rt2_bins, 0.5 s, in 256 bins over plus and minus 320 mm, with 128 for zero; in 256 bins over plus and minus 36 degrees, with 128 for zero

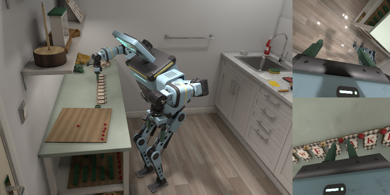R 269 -589 49, -1 -1 -100, -39 -92 1, 32. L 428 579 214, 0 0 -100, 0 -100 0, 110. Base. Camera 1058 1417 977, -49 -73 -47, -84 54 4

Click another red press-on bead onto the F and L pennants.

0 128 128 132 128 128 128 180 128 128 128 128 128 128 0 128 128 128
